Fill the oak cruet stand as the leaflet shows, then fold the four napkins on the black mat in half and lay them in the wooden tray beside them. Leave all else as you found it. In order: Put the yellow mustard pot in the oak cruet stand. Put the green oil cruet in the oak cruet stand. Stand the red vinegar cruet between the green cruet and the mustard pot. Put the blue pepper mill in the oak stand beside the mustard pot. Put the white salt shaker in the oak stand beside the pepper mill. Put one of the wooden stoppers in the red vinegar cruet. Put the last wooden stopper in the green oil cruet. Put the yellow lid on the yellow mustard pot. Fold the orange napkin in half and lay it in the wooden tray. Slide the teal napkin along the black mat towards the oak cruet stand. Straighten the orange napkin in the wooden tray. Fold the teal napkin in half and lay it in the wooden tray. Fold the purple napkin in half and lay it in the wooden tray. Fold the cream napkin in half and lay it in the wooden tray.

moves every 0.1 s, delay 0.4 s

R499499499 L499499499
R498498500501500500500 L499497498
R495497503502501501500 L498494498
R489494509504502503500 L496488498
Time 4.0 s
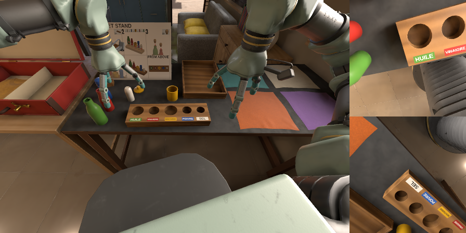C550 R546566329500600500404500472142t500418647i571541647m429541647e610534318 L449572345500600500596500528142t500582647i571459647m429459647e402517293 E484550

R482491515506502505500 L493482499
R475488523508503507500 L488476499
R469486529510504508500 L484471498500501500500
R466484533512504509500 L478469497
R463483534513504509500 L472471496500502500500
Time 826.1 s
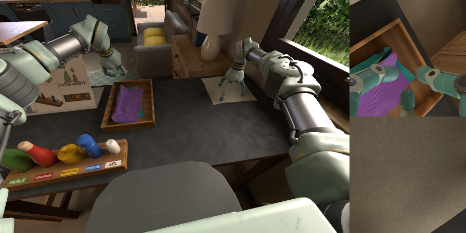C548 R576615403500600500534500406142t500418647i571541647m428541646e579550332 L426582401488586549487449585026t500521647i518489647m482489647e405538307 E490548

hold
R498501496i500499500
R497500495m501500501
R495500493
R492501491
R490501488
R488502487m497502499
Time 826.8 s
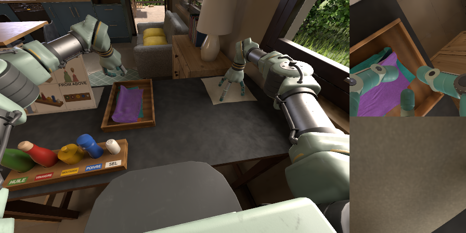C548 R576615403500600500534500406142t500418647i572541646m429541646e580550332 L426582401488586549487449585026t500521647i518489647m482489647e405538307 E490548

R487502487m494503498
R487503487m492504497
R486503487m490505496
R487502487m490504496
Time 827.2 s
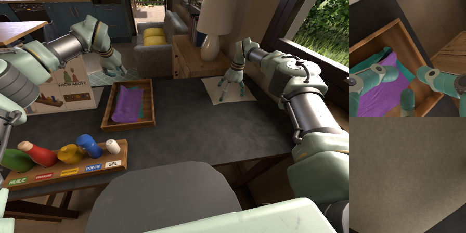C548 R574614401499600500534500406142t500418647i571541646m435538649e584549331 L426582401488586549487449585026t500521647i518489647m482489647e405538307 E490548

R486502486m490504495
R487500487m494502497
R487500487i498501501
R487500487t500502501m502499501
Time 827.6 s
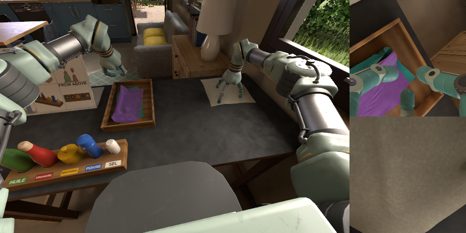C548 R570615398500600499534500406142t500418646i572541646m429541647e588548329 L426582401488586549487449585026t500521647i518489647m482489647e405538307 E490548

R487500487t500503501i497501501m504498502
R487500487m505498502
R487500487t500503501i496499501m503498501
R487501487t500501500
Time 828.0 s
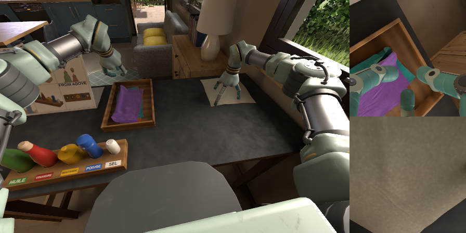C548 R566615394501600501534500406142t500416646i573541646m424543644e591547328 L426582401488586549487449585026t500521647i518489647m482489647e405538307 E490548

R488501488i500499500
R488501489t500499500m495502499
R491501491
R493500493m499501500
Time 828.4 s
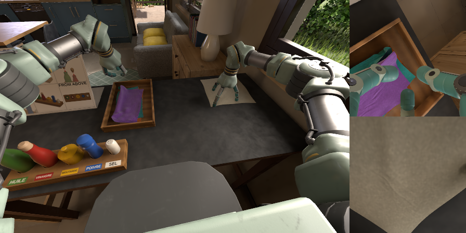C548 R563614391500600500534500406142t500419647i570541647m433539648e593547327 L426582401488586549487449585026t500521647i518489647m482489647e405538307 E490548

R496500495i497500501
hold
Rt500502501i496500502
hold
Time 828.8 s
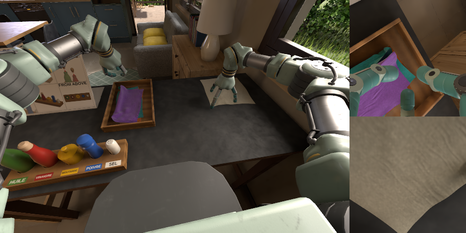C548 R560615388501600501534500406142t500417646i573541646m429541647e594547326 L426582401488586549487449585026t500521647i518489647m482489647e405538307 E490548

Rm498501499
Rt500502500
Rt500503500i496500501
R499499497
R500497498
R501495499t500502501i496500501
R502492500t500501501
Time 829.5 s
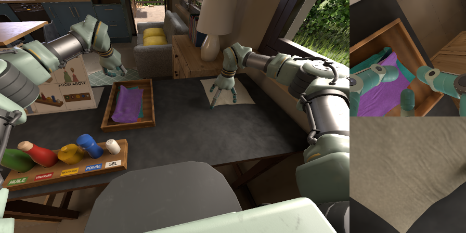C548 R560615388501600501534500406142t500418646i572541646m429541647e594547326 L426582401488586549487449585026t500521647i518489647m482489647e405538307 E490548

R503490501t500499500i499499500m501500500
R504489503500501500500i502499500
R507491505500502500500
R510493509500503500500t500499500
R513495512500505500500
